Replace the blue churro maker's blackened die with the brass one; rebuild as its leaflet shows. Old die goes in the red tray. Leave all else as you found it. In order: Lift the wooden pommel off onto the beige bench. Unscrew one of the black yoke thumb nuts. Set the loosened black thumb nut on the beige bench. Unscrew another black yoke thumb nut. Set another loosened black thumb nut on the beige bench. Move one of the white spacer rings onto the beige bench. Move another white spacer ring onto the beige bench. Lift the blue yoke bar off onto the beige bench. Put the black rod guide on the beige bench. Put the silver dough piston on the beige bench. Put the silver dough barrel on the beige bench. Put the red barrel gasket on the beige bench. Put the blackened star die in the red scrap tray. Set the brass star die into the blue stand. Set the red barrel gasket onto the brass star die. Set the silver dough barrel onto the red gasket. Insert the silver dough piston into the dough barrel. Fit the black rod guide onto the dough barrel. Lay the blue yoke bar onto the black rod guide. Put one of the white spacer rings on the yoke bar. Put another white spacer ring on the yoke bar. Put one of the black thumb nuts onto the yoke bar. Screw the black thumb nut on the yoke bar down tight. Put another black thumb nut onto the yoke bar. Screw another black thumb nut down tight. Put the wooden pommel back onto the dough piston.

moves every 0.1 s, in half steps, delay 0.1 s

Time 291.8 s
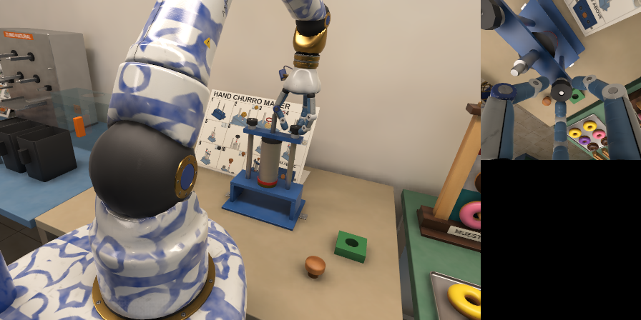C526 R540558431499600501600501503037t500473646i523513646m477513646e494467369

R500500500500380500500
R500500500500380500500
R500500498500380500500
R500500498500380500500
R500498498500380502500
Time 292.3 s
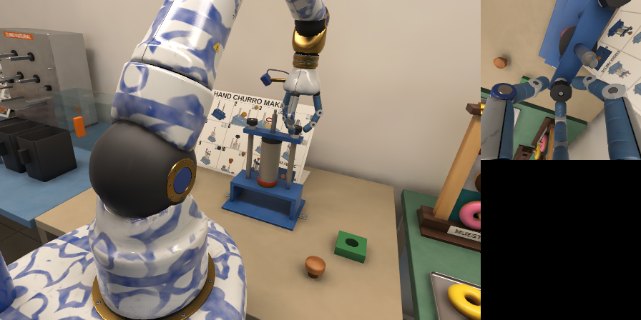C526 R540558430500600500530500595037t500473646i523513646m477513646e500467365

R500498500500380502500
R500500500500380500500
R498502498500380500500
R498500498500380500500
R502500500500380500500
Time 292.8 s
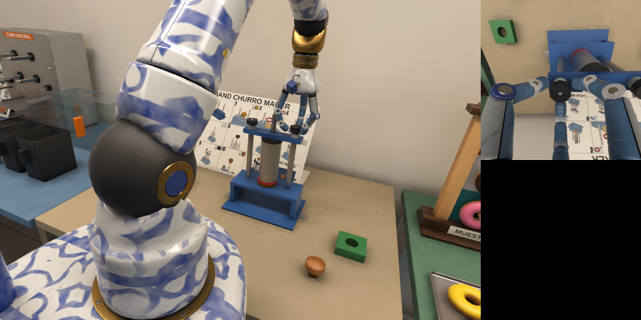C526 R540558430500600500436500577037t500473646i523513646m477513646e504467362

R502500500500378500500
R500500500500378502500
R500500500500380502500
R500500500502384500500t500503500i497499500m503498500
R500498500502392500500t500504500i496498500m504498500
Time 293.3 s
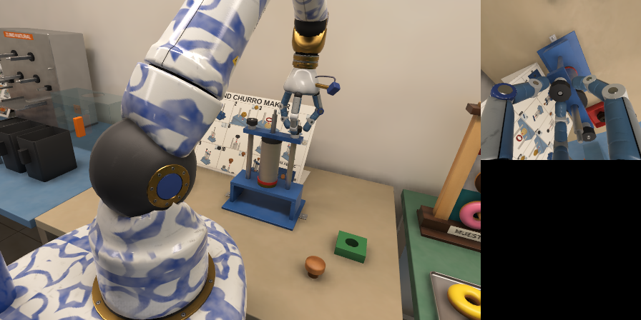C526 R540558430500600500403500475037t500473646i523513646m477513646e509468360

R500498500500410500500m504498500
R502500500500448500500t500504500i496498500m504498500
R500502500500494500500t500504500i496498500m504498500
R500500500500544500500t500504500i501500500m500501500
R500500500500582500500t500501499i497498498m504498498
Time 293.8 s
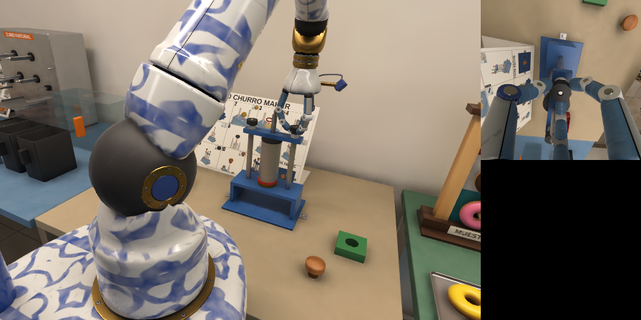C526 R540558430500600501424501435028t500478647i519511647m481511647e513469358

R498500500500606500500t500505498i491496496m508494496
R498500498500618500500t500509496i486493494m513490493
R500500498500620500500t500510496i486493494m513490493
R500498498498620500500i488494494
R500498500498622500500
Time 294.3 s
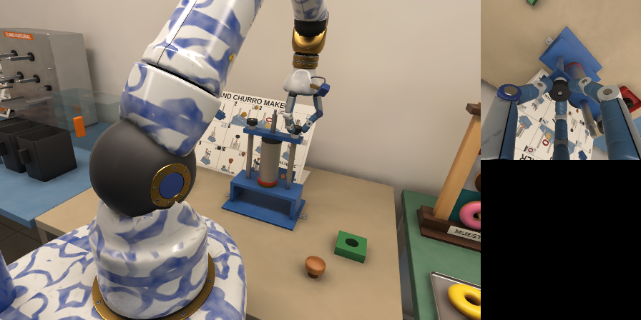C526 R540558430500600500405500530025t500479646i516510646m482511646e508468360

R500500500500620500500m513490493
R498498498500620500500i489493495
R498498498498620500500
R498498500498622500500
R498498498500622500500
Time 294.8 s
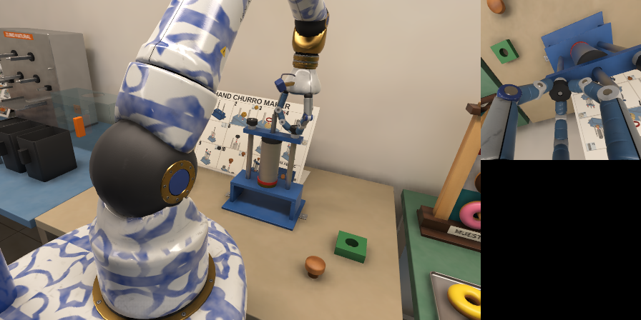C526 R540558431499600500486500599025t500479646i516511646m482511646e502467364

R498498498500620500500
R498498498500620500500
R498498500498620500500
R498498500498620500500m512489493
R498500500500620500500
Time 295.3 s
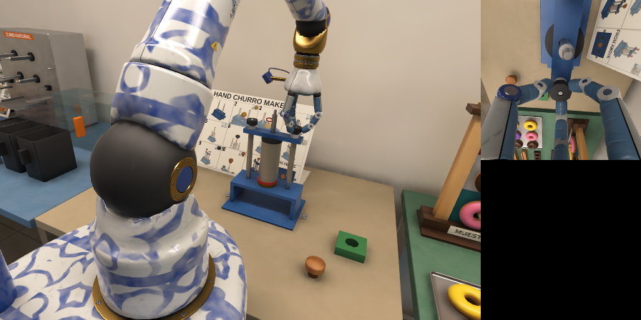C526 R540558431499600500583501556025t500479646i517511646m482511646e498467367

R498500500500620500500
R498498500500622500500
R498498500498620500500
R498500500498620500500
R498500500500620500500t500510495m511488493
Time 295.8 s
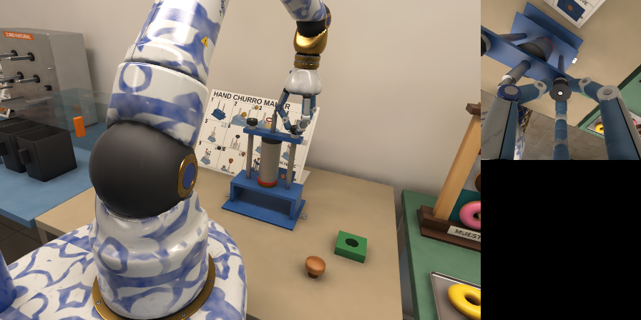C526 R540558431499600501586501449025t500479646i517510646m482511646e493468370

R498498500500620500500
R500498500500618500500t500507497i493495496m508492496
R500500500500610500500t500502499i498499499m502499499
R498500500500576500500t500499500i501500500m500501500
R500498502498500500500t500499500i501501500m499501500
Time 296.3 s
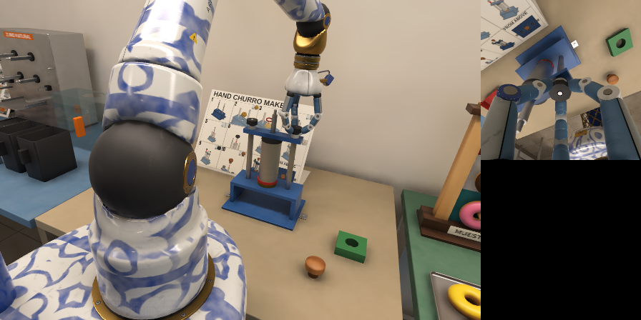C526 R540558430500600502499502400026t500478646i517511646m481511647e487469373

R500500502500432500500t500498500i502501500m498501500
R500500502500396500500t500498500i502501500m498501500
R498500500500384500500t500497500i503500500m498501500
R498500500500380500500i503501500m498501500
R500500500502380500500t500498500i503501500
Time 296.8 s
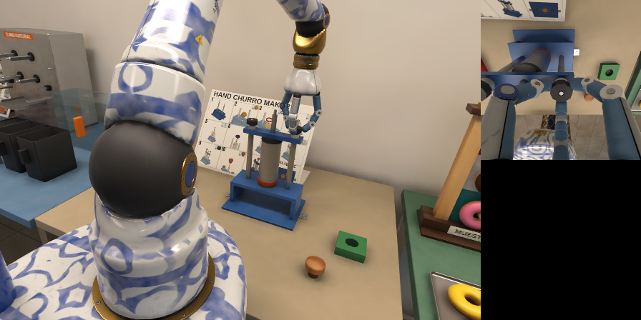C526 R540558431500600501566501425033t500475646i521512646m479513647e490468372

R500498500502380500500
R500498500500380500500m499500500
R498500500500378500500
R498500500500380502500
R500500498500380500500
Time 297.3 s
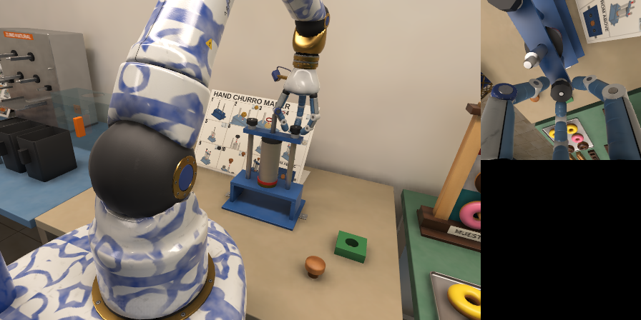C526 R540558431499600500596501527037t500474646i523513646m477513647e495467368

R500500500500380500500
R498500500500380500500
R500500498500380502500
R500498498500380502500
R500498500502380500500
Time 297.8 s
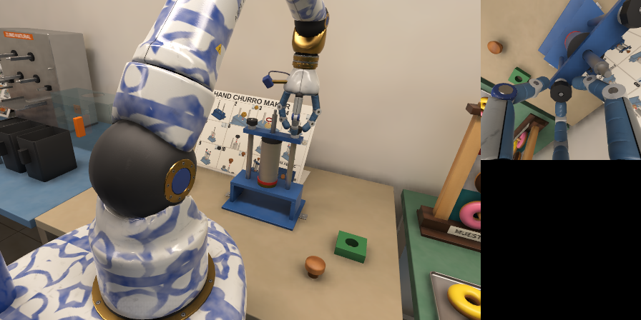C526 R540558430499600499518501598037t500474646i523513646m477513647e500467365

R500500500502380500500
R498502498500378500500
R500500498500380500500
R502500500500380500500
R500500500500380500500
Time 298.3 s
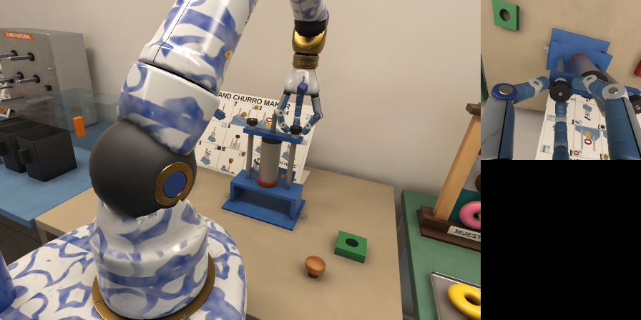C526 R540558430500600500419500559037t500474646i523513646m477513647e505467362

R500500500500380500500
R500500500500380500500
R502500500500382500500t500503500i497498500m504498500
R500500500500392500500t500504500i496498500m505497500
R500500500500412500500t500504500i496498500
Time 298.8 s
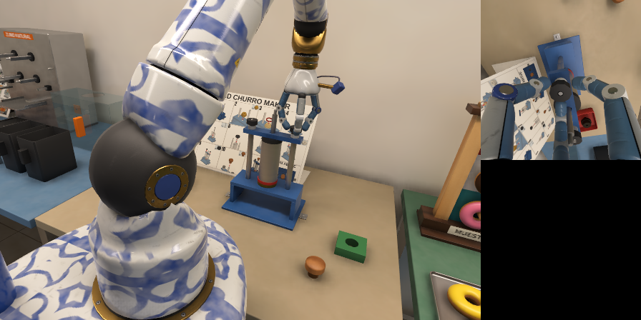C526 R540558430501600500411501454034t500475646i522513646m479513647e511468359

R500500500500450500500t500504500i496498500m501500499
Rt500504500i496498500m500500499
Rt500501500i499499500m503499499
Rt500504498i494496497m509495497
R500500500500512500500t500508496i490493494m514492494
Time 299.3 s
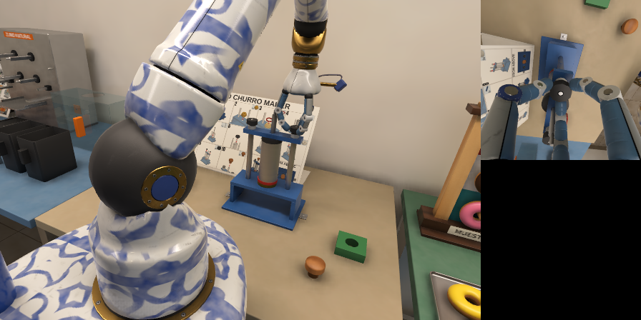C526 R540558430501600501430501429028t500478647i518511647m480511647e513469358

R500498500500548500500t500509496i488492494m514492494
R500498498500584500500t500506497i492495496m509494496
R500498498500608500500t500507497i491495495m510493495
R500498498500616500500t500508497i489494495m511491495
R500498498500620500500t500510496i488494494m512491494
